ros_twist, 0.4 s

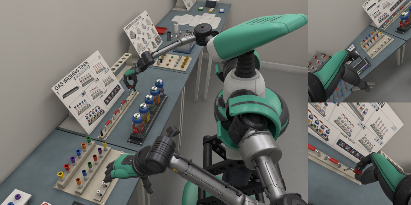R 591 -318 98, 1 0 -100, 98 -19 1, 10, tips 15 33 125, 24 58 125, 6 59 125, -10 41 58, -22 41 53. L 378 433 298, -1 0 -100, -94 34 1, 96, tips 15 12 123, 21 -106 124, 4 -106 125, -13 -107 122, -28 -104 102. Base. Camera 231 828 908, 15 -77 -62, -98 -18 -2

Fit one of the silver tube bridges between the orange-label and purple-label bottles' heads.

right_twist: {linear: {x: -0.175, y: 0.030, z: 0.143}, angular: {x: 0.00, y: 0.01, z: 0.02}}
right_gripper: {position: 0.000}
right_thumb: {thumb_x: 0.000, thumb_y: 0.000, thumb_z: 0.000}
right_index: {index_x: 0.000, index_y: 0.000, index_z: 0.000}
right_middle: {middle_x: 0.000, middle_y: 0.000, middle_z: 0.000}
right_ring: {ring_x: 0.000, ring_y: 0.000, ring_z: 0.000}
right_little: {little_x: 0.000, little_y: 0.000, little_z: 0.000}
left_twist: {linear: {x: 0.000, y: 0.000, z: 0.000}, angular: {x: 0.00, y: 0.00, z: 0.00}}
left_gripper: {position: 0.096}
left_thumb: {thumb_x: 0.000, thumb_y: 0.000, thumb_z: 0.000}
left_index: {index_x: 0.000, index_y: 0.000, index_z: 0.000}
left_middle: {middle_x: 0.000, middle_y: 0.000, middle_z: 0.000}
left_ring: {ring_x: 0.000, ring_y: 0.000, ring_z: 0.000}
left_little: {little_x: 0.000, little_y: 0.000, little_z: 0.000}
cmd_vel: {linear: {x: 0.000, y: 0.000}, angular: {z: 0.000}}
